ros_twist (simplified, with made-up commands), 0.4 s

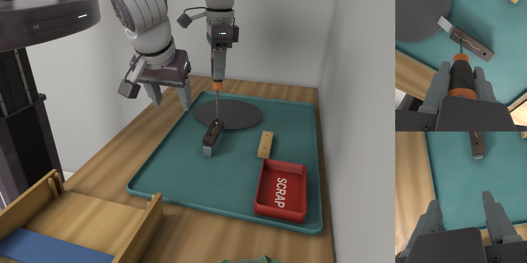R 489 -129 206, -1 48 -88, 100 1 -1, 55. L 534 75 207, 0 1 -100, 40 -92 -1, 30. Base. Camera 714 -661 456, -26 83 -49, 95 30 0

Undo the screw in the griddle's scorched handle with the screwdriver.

right_twist: {linear: {x: 0.000, y: 0.000, z: 0.000}, angular: {x: 0.00, y: 0.00, z: 0.00}}
right_gripper: {position: 0.055}
left_twist: {linear: {x: 0.009, y: 0.000, z: 0.000}, angular: {x: -0.01, y: -0.01, z: 2.12}}
left_gripper: {position: 0.021}
cmd_vel: {linear: {x: 0.000, y: 0.000}, angular: {z: 0.000}}
